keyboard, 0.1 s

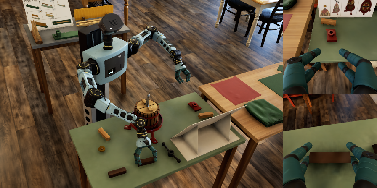R 95 1262 983, 21 75 -62, -95 0 -32, 77, tips 19 -48 132, 19 45 132, -19 56 131, -19 -56 131. L 388 1175 1675, 33 64 -70, -90 0 -43, 39, tips 19 28 131, 19 -28 131, -19 -29 131, -19 29 131. Base. Camera 2046, 3 62 78, 100 -5 0

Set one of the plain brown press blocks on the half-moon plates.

R> x5 L> x1
